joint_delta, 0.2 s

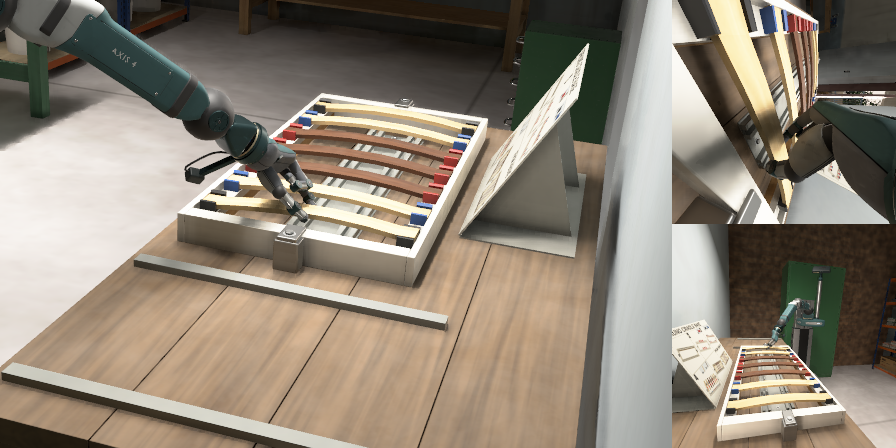R joints 41 73 54 1 -55, 657 -546 61, -1 -65 -76, 100 -1 0, 20, tips 15 22 124, 15 70 125, 7 45 62. Torso joints 661. Base. Camera -680 -944 649, 89 23 -40, 28 -96 7

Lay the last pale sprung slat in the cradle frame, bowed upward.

R499505499497500486t500504499i500496499m500500500 B500500500
